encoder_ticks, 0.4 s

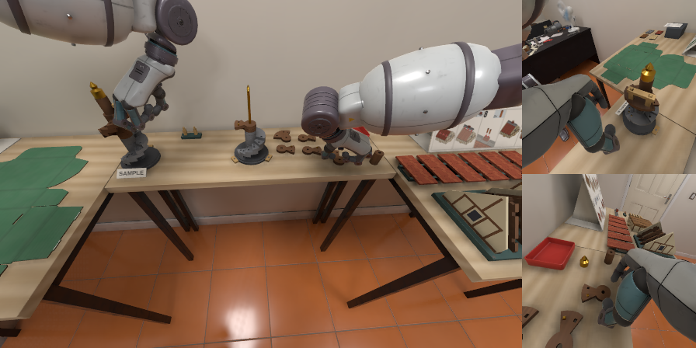R joints 144 46 -121 118 -105 105 -1, 681 -301 21, 28 -9 -96, -25 -97 2, 26, tips 25 26 133, 25 91 135, 9 54 93. L joints 159 34 -126 96 112 -108 -153, 721 276 164, 24 24 -94, 86 -50 10, 26, tips 24 -26 133, 25 -90 135, 9 -54 93. Torso joints 283. Base. Camera 256 -5 431, 68 -4 -73, -6 -100 0
3691,2569,672,3390,849,3247,2035,26,25,26,133,25,91,135,9,54,93,3857,2430,609,3144,3325,821,309,26,24,-26,133,25,-90,135,9,-54,93,283,0,0,2048

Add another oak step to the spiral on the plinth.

3666,2561,666,3363,826,3227,2029,27,25,26,133,24,91,135,9,54,93,3857,2430,609,3144,3326,821,309,26,24,-26,133,25,-91,135,9,-55,92,283,0,0,2048
